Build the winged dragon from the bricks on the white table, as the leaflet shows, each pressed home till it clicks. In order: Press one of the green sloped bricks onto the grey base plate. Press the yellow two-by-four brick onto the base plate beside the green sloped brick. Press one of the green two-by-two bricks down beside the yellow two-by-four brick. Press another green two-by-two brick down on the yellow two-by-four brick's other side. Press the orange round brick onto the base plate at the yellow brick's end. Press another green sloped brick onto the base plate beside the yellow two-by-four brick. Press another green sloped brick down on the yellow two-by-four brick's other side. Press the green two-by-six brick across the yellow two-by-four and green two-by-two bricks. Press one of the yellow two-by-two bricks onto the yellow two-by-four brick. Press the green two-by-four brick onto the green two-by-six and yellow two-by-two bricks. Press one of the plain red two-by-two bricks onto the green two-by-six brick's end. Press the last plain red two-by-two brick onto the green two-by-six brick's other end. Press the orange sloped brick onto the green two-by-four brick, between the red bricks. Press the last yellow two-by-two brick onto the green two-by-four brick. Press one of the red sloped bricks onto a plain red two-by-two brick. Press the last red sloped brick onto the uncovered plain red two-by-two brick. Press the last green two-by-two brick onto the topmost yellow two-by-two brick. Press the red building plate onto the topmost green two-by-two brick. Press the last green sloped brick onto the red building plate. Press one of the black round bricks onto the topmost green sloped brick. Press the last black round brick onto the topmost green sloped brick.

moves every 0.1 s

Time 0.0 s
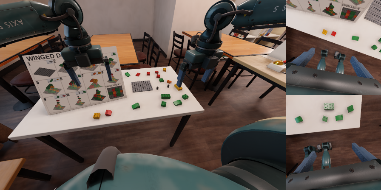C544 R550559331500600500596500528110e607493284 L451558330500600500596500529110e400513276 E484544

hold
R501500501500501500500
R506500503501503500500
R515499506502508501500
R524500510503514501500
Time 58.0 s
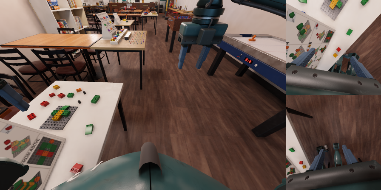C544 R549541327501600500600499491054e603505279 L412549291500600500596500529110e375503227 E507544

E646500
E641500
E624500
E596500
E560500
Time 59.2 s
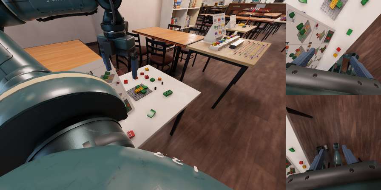C544 R603541267501600499567499426054e611505195 L478549333500600500590500456110e407503311 E550544

L482487531500493500460
L474483543500490500460e498498495
L470482549500488500460e501496498
L468483552500487500463e504497504
L468487554501486501500e507498509
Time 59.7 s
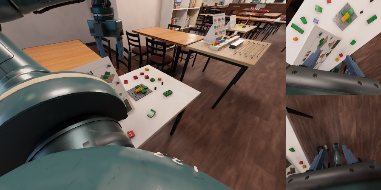C544 R603541267501600499567499426054e611505195 L466542353500600499596500472077e407503311 E550544

L467497555501485501500e508500512
L468508554500485500500
L468519552500484500500
L468527549501484501500
L465534542501484501500
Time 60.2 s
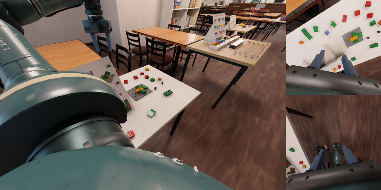C544 R603541267501600499567499426054e611505195 L447546384500600499600500503053e411506320 E550544

L462539533501483501500
L458543520501482501500
L456545507501483500500
L456544494501483500500
L456543484501483501500
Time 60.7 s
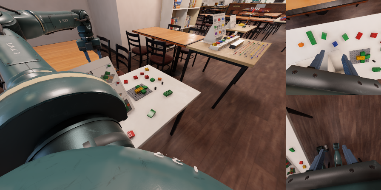C544 R603541267501600499567499426054e611505195 L424569392500600500594500534053e408511319 E550544

L458542475500483501500
L459540470500484500500
L460539467500484500500
L462538466500484500500
L462538466500485500500
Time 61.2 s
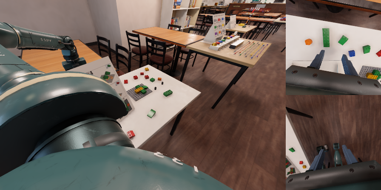C544 R603541267501600499567499426054e611505196 L404589378500600500581500559053e401509306 E550544

L461538465500486501500
L462538465500487501500
L464536467500488500500
L470529473500491500500
L478521480500494500500
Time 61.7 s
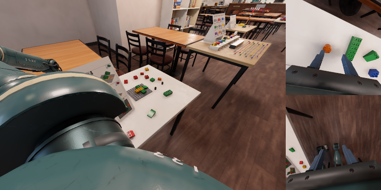C544 R603541267501600499567499426054e611505195 L383611358500600500563500578053e397512298 E550544

L489511489
L496503497
hold
L500500500
L501501500
